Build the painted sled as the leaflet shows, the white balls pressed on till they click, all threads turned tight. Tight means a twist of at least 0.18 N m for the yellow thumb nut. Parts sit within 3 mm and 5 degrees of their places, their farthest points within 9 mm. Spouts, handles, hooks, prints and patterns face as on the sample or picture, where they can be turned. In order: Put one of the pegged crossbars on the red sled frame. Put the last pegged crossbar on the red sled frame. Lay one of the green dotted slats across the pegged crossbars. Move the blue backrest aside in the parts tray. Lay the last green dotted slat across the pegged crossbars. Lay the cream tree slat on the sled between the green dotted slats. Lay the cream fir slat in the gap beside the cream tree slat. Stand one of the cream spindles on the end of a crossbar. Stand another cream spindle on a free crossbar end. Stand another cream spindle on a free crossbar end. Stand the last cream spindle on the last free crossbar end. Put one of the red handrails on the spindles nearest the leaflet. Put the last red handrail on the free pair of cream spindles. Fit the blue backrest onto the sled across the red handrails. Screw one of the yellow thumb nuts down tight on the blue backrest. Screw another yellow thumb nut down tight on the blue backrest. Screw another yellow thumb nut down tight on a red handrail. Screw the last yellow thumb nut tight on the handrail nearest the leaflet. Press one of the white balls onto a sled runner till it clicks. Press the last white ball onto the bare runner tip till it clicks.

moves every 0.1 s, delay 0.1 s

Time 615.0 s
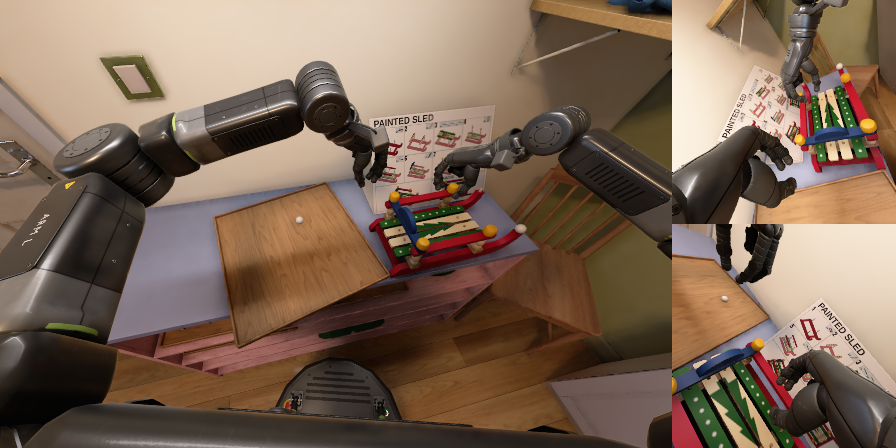C551 R565597357500600500438500579030t515524624i523569626m506570625r490540566l479539560e623561273 L511582350500600500424500435016t515469624i523438625m507438625r490460566l479461560e421549314 E503549

R432506508e470505537 L430486500500503500500
R432506508 L431486500500503500500
R431507508 L430487500499503501500
R432506509 L431487500499503501500
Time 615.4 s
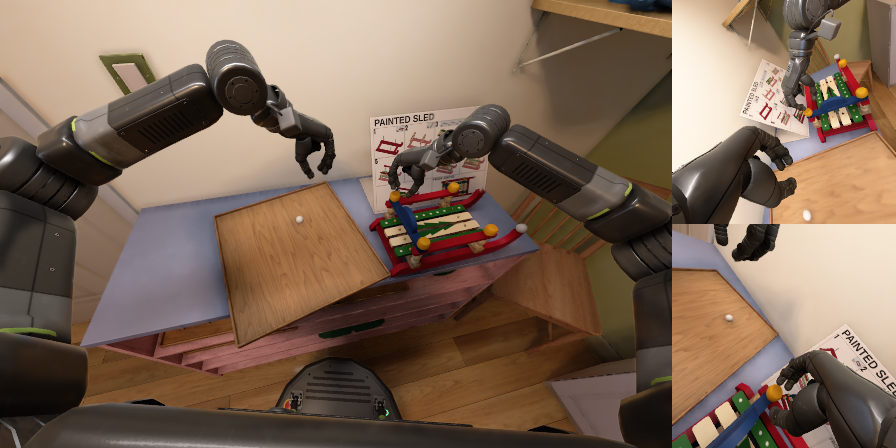C551 R537599360500600500438500579030t515524624i523569626m506570625r490540566l479539560e611563287 L483576350501600501421501439016t515469624i523438625m507438625r490460566l479461560e398549304 E503549

R432507509 L431487499499503500500
R433507508e450501530 L432487499500503500500e465499467
R433506508 L432486500e471498468
R434507508 L432485500500502501500e476497470
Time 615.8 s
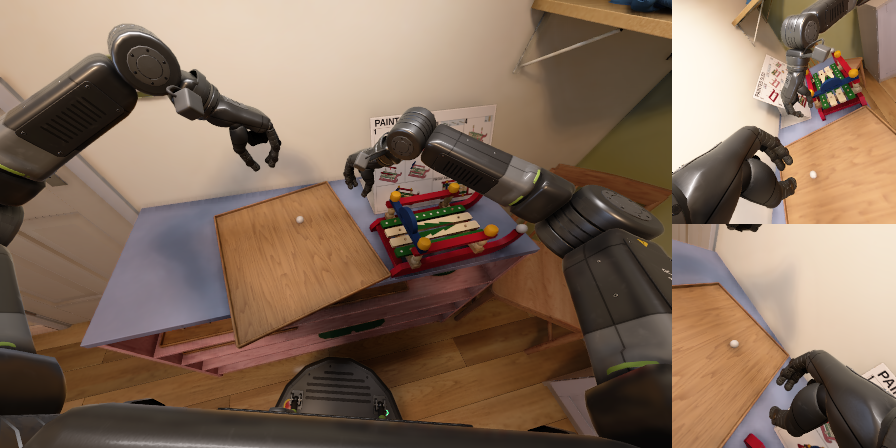C551 R509603364500600500438500579030t515524624i523569626m506570625r490540566l479539560e592565301 L455571350501600501419501442016t515469624i523438625m507438625r490460566l479461560e382550290 E503549

R435510508 L433487500499503501500e481498474
R437514509 L434485500500503500500
R440523507 L435487499500502500500
R450533506 L440487499500502501500
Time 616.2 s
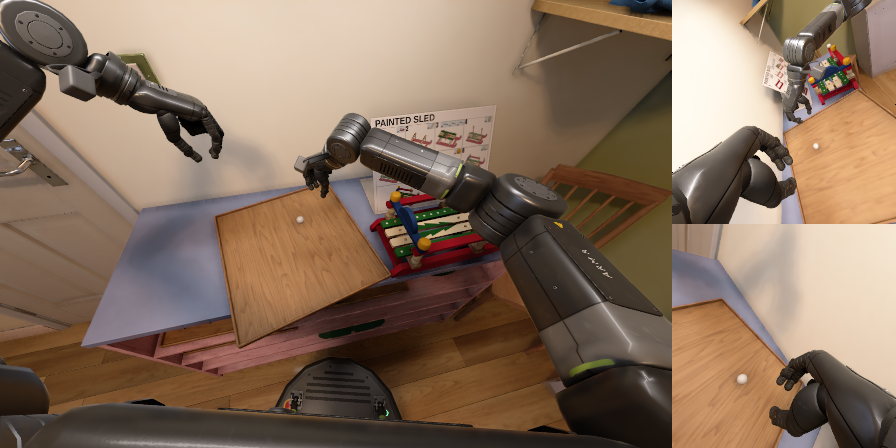C551 R482608368500600500438500579030t515524624i523569626m506570625r490540566l479539560e568566309 L426566350501600500417501445016t515469624i523438625m507438625r490460566l479461560e373549278 E503549

R462541504501501500500e457512499 L447488499
R481540502e475508498 L461490500500501501500
R494534501e487509497 L473493500
R502523501e495510497 L488496499
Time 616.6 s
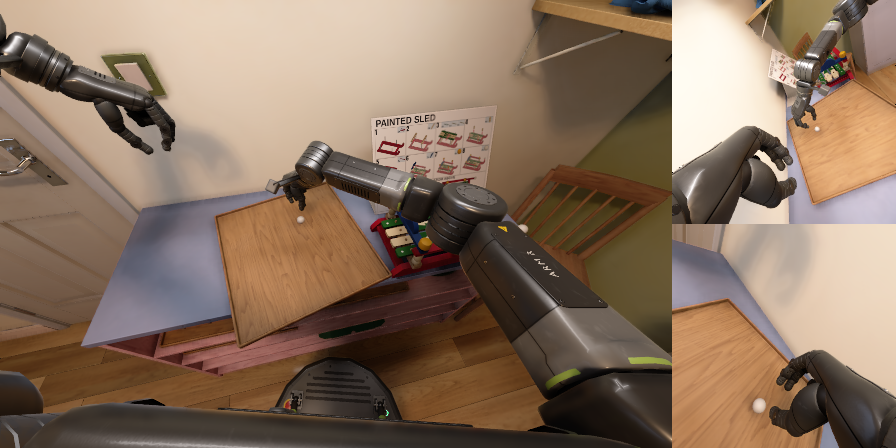C551 R468624370501600500439500579030t515524624i523569626m506570625r490540566l479539560e551570310 L406562350501600500416501446016t515469624i523438625m507438625r490460566l479461560e371548273 E503549

R502514499e497507498
R502506499
R501503499
hold
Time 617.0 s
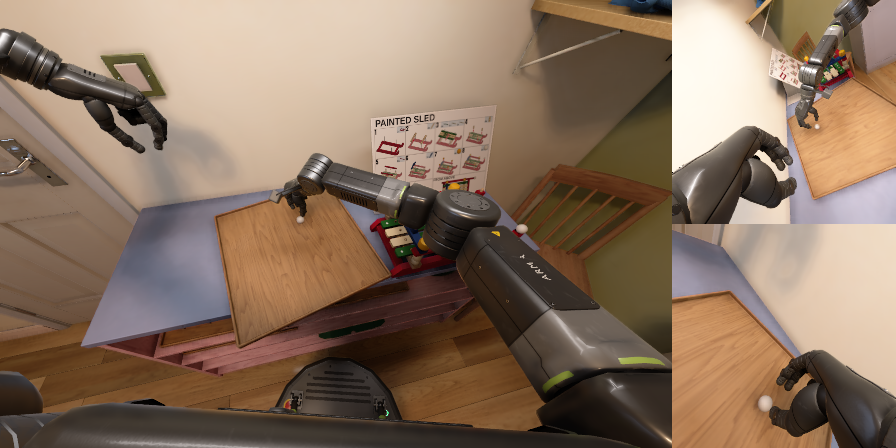C551 R468630370500600501439500579030t515524624i523569626m506570625r490540566l479539560e550573309 L404561350500600500416500446016t515469624i523438625m507438625r490460566l479461560e370548273 E503549

hold
hold
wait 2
R503498498 L503498499
R503497497 L504499499
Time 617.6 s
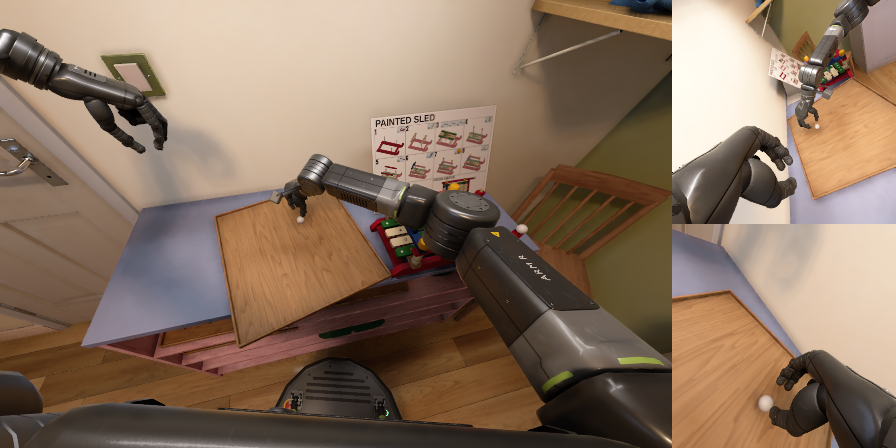C551 R468630370500600501439500579030t515524624i523569626m506570625r490540566l479539560e550573309 L404561350500600500416500446016t515469624i523438625m507438625r490460566l479461560e371548273 E503549

hold
hold
hold
R501503497
R500508496
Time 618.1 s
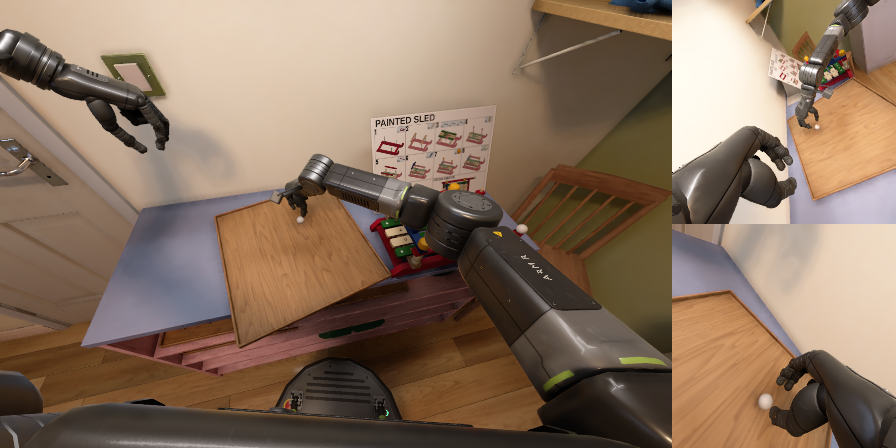C551 R468630370500600501439500579030t515524624i523569626m506570625r490540566l479539560e551573309 L404562350500600500416500446016t515469624i523438625m507438625r490460566l479461560e371548273 E503549

R501513497 L501498498
R501514498
R501514499
R500512499
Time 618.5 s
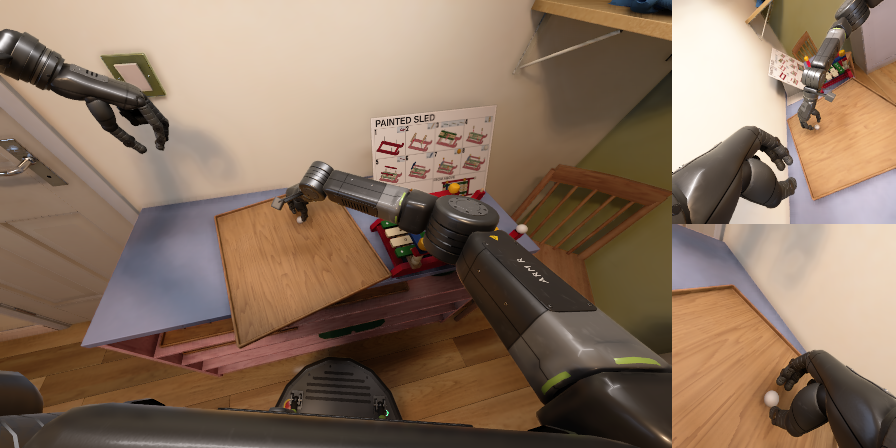C551 R468635369500600500439500579030t515524624i523569626m506570625r490540566l479539560e550576308 L404561350500600500416500446016t515469624i523438625m507438625r490460566l479461560e371548273 E503549

R501511499
R501508499
hold
R501500499
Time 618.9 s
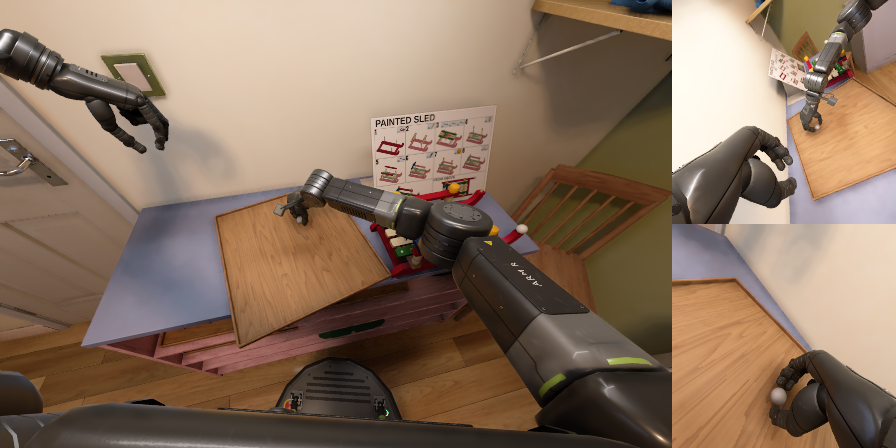C551 R468640369500600500439500579030t515524624i523569626m506570625r490540566l479539560e549579307 L404561350500600500416500446016t515469624i523438625m507438625r490460566l479461560e371548273 E503549

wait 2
R501500499t500505500i500495500m500495500
hold
Rt500505500i500494500m500495500
R501498499t500505500i500494500m500495500
